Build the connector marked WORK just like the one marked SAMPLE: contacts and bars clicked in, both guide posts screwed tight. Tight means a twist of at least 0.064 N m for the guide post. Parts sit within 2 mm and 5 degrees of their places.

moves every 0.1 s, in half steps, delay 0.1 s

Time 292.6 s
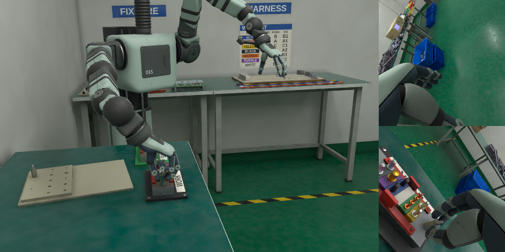C516 R483586450500600499598500520014t513526605i520553605m505553605r492534555e436530512 L581543588499600501434499575081t513510603i518411604m503411605r489410602e510457619

R498494506t500506500i500495500m500495500
Rt500506500i500495500m500495500
R500498506498502502500t500501500i500499500m500495500
R502498504498514502500m500495499
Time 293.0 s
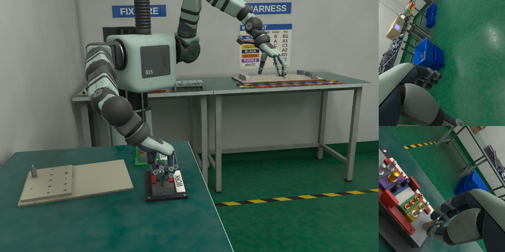C516 R483586450500600499598500518007t512529605i521550606m505548606r492534555e435529512 L581542588499600501434499575081t513510603i518411604m503411605r489410602e510457619

R502498506500532500500t501508498i499496499m500498499
R500498508500542498500t501515495i498493498m500498498r500501498
R498496508500544498500t502516495r500500497e494428502
R500496506500544500500t503516494i499493497m500497498e510440509
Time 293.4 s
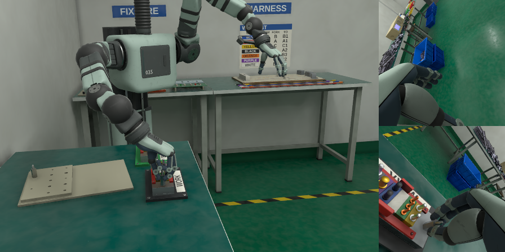C516 R483586450500600498600500496005t511530605i520549606m505547605r492534554e430517511 L581542588500600501434499575081t513510603i518411604m503411605r489410602e510457619

R504498506502558500500t504516494i499491497m499494497r500500498e525434515
R504496506500588500500t505517494m499493497r500500498
R504496504500610500500i498492497r500500498
R504496506500616500500r500500498
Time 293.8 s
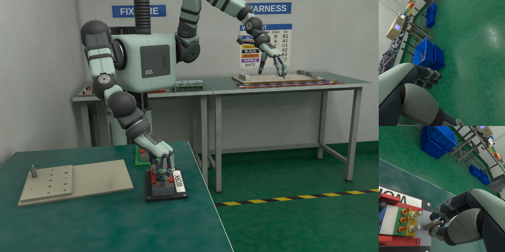C516 R483586450500600500578500437003t510532604i521548606m505547605r492534551e436497516 L581542588500600501434499575081t513510603i518411604m503411605r489410602e510457619

R504496504500618500500t506517494r500500498
R504498504500618502500
R504496504498618502500i498491497r500501498
R504496502498620502500
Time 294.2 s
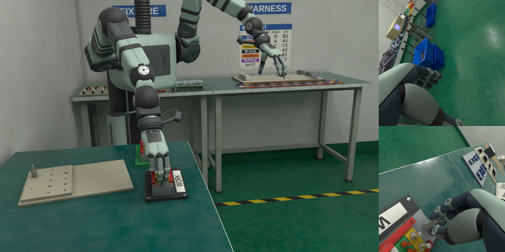C516 R483586451500600500515500401003t510532604i521549606m505546605r492534549e446492521 L581542588499600501434499575081t513510603i518411604m503411605r489410602e510457619

R504496502498600502500
R504496502498556500500t507517493i497491496m500499499r500501499
R502494502t504509497i498495498
R502492502t501501500i500499500m500499500r500500501
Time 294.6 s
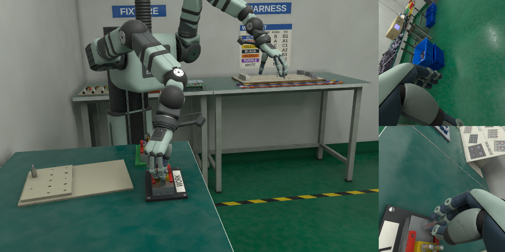C516 R483586451500600499460499408001t510532604i521548605m504544604r492535548e460501525 L581543588499600501434499575081t513510603i518411604m503411605r489410602e510457619

R502486500500476500500t500499500i501500500m500501500r500499501
R502480500502430500500i500501500
R502476502502394500500t501500500
R502480504502382498500t501500500i500502500m500501500
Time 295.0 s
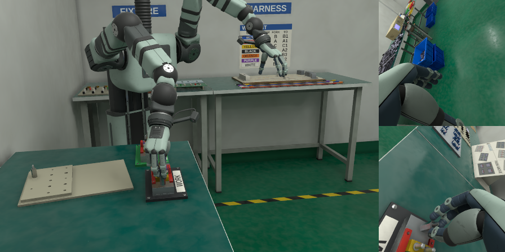C516 R483582450499600499502499400005t510530605i521549606m504545604r492535548e451492524 L581543588499600500434499575081t513510603i518411604m503411605r489410602e510457619

R502488504502380498500t501496500i500504500m500506501r500500502
R502494502500380500500t502496500i499504500m500507501r500499504
R502500502500380500500i499502500m501506501r500499505
R502508502500380498500r500500505
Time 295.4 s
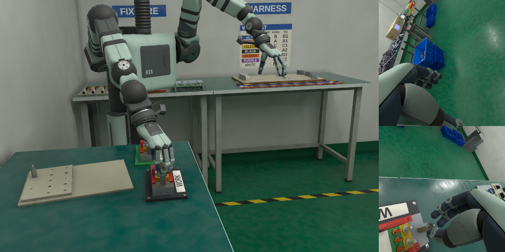C516 R483581450500600499576500435013t512526605i520553606m505551605r492534552e436493517 L581543588499600500434499575081t513510603i518411604m503411605r489410602e511457619

R500512504500392500500r500500503
R496512504498422500500r500500502
R498508504498448500500e487584481
R500506504500458500500e491578489
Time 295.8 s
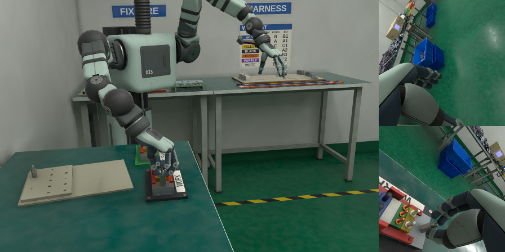C516 R483584450500600498599500490014t512526605i520553606m505552605r492534555e431512511 L581543588499600501434499575081t513510603i518411604m503411605r489410602e510457619

R500506504500460500500
R498508502500460502500e530598506
R498508502500468500500
R500504508502484498500
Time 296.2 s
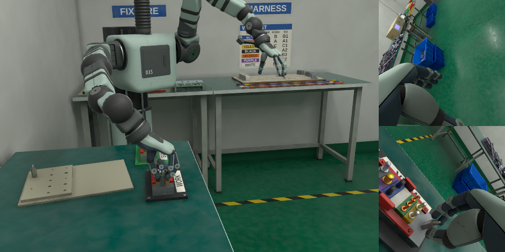C516 R483586450500600499599500517014t512526605i520553606m505552605r492534555e435530512 L581542588500600501434499575081t513510603i518411604m503411605r489410602e510457619

Rt501504500i500496500m500498501e508506502
Rt500507500i500494500m500496501
Ri500494500m500495500
R500496506498502500500t500501499i500493499m500494499
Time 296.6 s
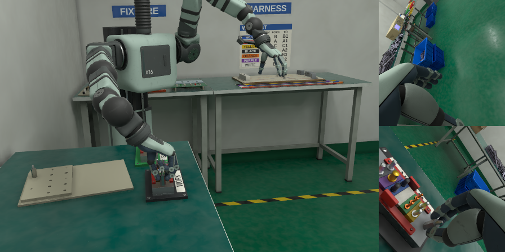C516 R483586450500600499598500519009t512528605i520549606m505550606r492534555e436530512 L581542588499600501434499575081t513510603i518411604m503411605r489410602e510457619

R502496506498510500500i499498499m500494499
R502496506500526500500t501510497i499496498m500498499
R498496506500542500500t502518495i498495498m499497498r500500498
R498496506500550500500t503523493i498492498m499496497e490420503
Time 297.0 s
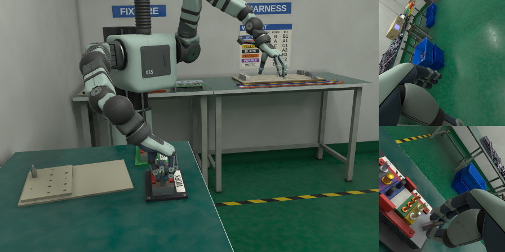C516 R483586450500600499600500506006t511528605i520547605m506546605r492534555e432523511 L581543588499600501434499575081t513510603i518411604m503411605r489410602e510457619

R500496508500550500500t504520493i498492497m499494497r500500497
R504496506500564498500i498490496e523426517
R504496504500590498500r500500498
R504496506500610500500r500500498
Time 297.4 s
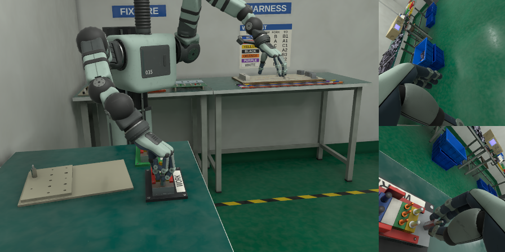C516 R483586450500600499593499463003t510531605i521548606m504545605r492534552e431506512 L581543588500600501434499575081t513510603i518411604m503411605r489410602e510457619

R504496506500618502500e558442535
R504496504500618502500i497490496m500497498r500500498
R504496504500618500500
R504496502498620502500t506517494i497489496r500501498
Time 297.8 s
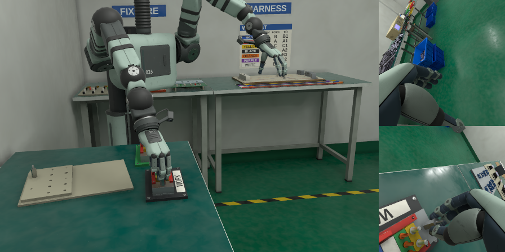C516 R483586451500600500534500406002t510532604i521548606m504544604r492534550e442492519 L581542588499600501434499575081t513510603i518411604m503411605r489410602e510457619

R504496500498620502500
R504494502498594500500m501498500r500501498
R502496502498550500500
R502496502
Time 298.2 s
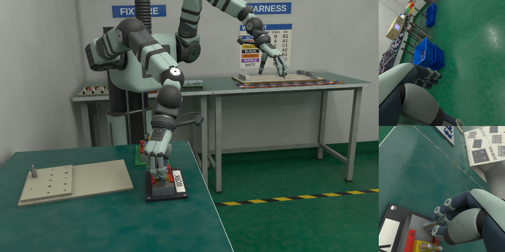C516 R483586451500600499463499407002t510531605i521547606m505544604r492535548e458500525 L581543588499600501434499575081t513510603i518411604m503411605r489410602e510457619

hold
Rt507518493i497489495r500501499
R502494500t503509497i498494498m500499499r500501500
R502492500500502500500t499500500i499500500m499500500r500500501
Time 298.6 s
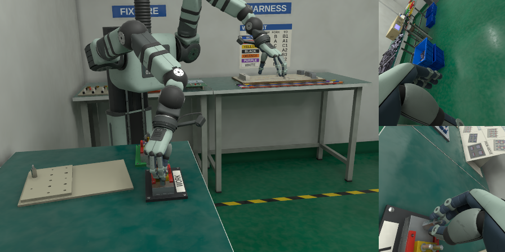C516 R483586451500600499460499408002t511531605i521548606m505544604r492535547e460502525 L581542588499600500434499575081t513510603i518411604m503411605r489410602e510457619

R502486500500476500500t500499500i500501500m500501500r500499501
R502480500502428500500i500501500m500501500r500499500
R502476502502392498500t501500500i500501500m501502500
R502480504502380498500i500502500
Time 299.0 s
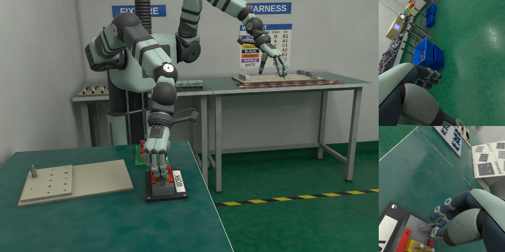C516 R483582450499600499503499400005t510529605i521549606m505545605r492535548e450492523 L581543588499600500434499575081t513510603i518411604m503411605r489410602e510457619

R502490504502380498500t501496500i500504500m500505500r500500502
R502496502500378498500t502496499i499504499m500507500r500499505
R502502502500378500500m500506501
R502508502500382500500r500499505
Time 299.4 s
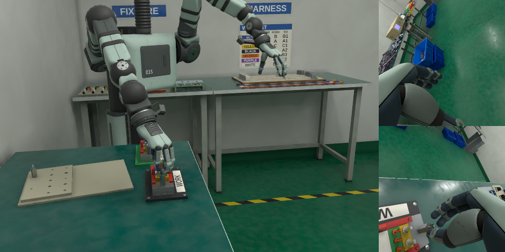C516 R483581450500600499578499437014t512526604i520553605m505552605r492534551e435494517 L581543588499600501434499575081t513510603i518411604m503411605r489410602e511457619

R498512504500396500500
R494512504498426500500r500500503
R496508504498450500500e487578483
R500506506500460500500e493574488
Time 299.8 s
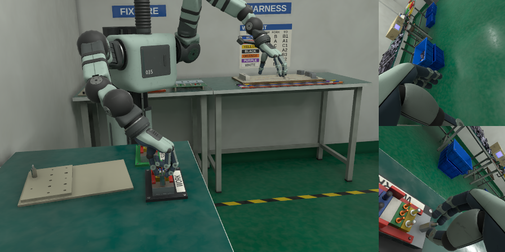C516 R483584450500600498599500486015t512525604i520553605m506553605r492533555e432508512 L581543588499600501434499575081t513510603i518411604m503411605r489410602e511457619

R500506504500464500500
R502508502500464500500e526594503
R500506502500466500500e543590516
R498504508502480500500
